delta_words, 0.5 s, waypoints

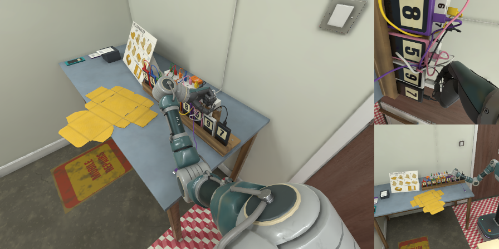R 109 461 514, 75 52 -41, 48 1 88, 0, tips 16 39 105, 19 52 107, 7 45 63, -10 43 56, -22 42 51. Base. Head -41 46. Camera 1443, 0 72 69, 100 0 0

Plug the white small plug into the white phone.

R down 9 near 1 ccw 7 tipleft 2t503515491i503484489m500500500r500500500l500500500 B500500500
